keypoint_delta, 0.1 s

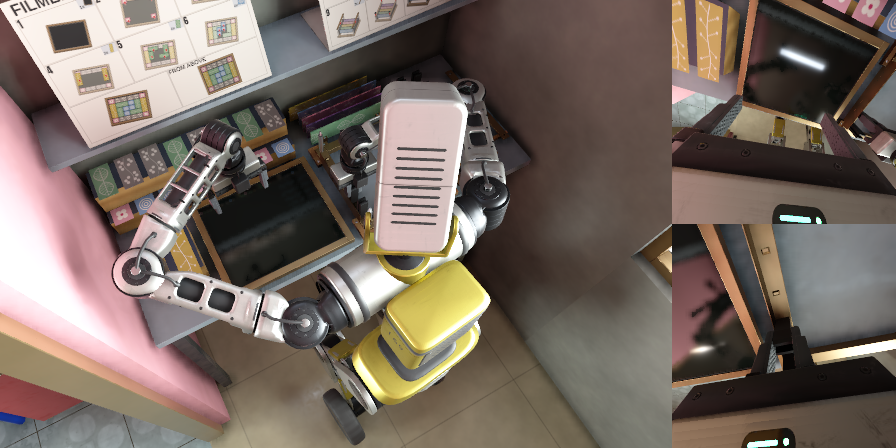R 31 1155 700, 0 100 0, 88 0 47, 21. L -229 995 591, 0 100 0, 83 0 56, 110. Base. Camera 2049, -1 89 46, 100 1 0

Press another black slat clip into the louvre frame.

R500498500485500492515500508 L500500500 B500500500
